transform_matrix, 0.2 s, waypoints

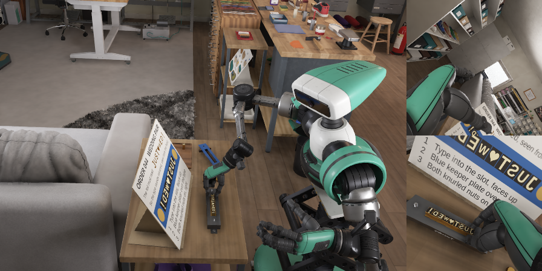R 488 -13 37, 1 19 -98, 100 -6 0, 4, tips 15 33 125, 15 60 127, 6 44 68, -10 42 61, -21 40 55. L 401 446 377, 65 -75 11, -76 -65 1, 96, tips 15 12 123, 21 -106 124, 4 -106 125, -13 -107 122, -28 -104 102. Base. Camera 678 1100 1029, -10 -84 -54, -99 9 6
right matrix: 0.060 0.998 0.011 0.488 0.980 -0.061 0.189 -0.013 0.189 0.000 -0.982 0.037; gripper: 0.004; thumb: 0.015 0.033 0.125; index: 0.015 0.060 0.127; middle: 0.006 0.044 0.068; ring: -0.010 0.042 0.061; little: -0.021 0.040 0.055
left matrix: -0.063 -0.758 0.649 0.401 0.092 -0.652 -0.752 0.446 0.994 0.012 0.111 0.377; gripper: 0.096; thumb: 0.015 0.012 0.123; index: 0.021 -0.106 0.124; middle: 0.004 -0.106 0.125; ring: -0.013 -0.107 0.122; little: -0.028 -0.104 0.102
base: 0.000 0.000 0.000

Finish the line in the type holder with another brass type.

right matrix: 0.060 0.998 0.011 0.488 0.980 -0.061 0.189 -0.014 0.189 0.000 -0.982 0.037; gripper: 0.007; thumb: 0.015 0.030 0.125; index: 0.015 0.062 0.127
left matrix: -0.063 -0.758 0.649 0.401 0.092 -0.652 -0.752 0.446 0.994 0.013 0.111 0.377
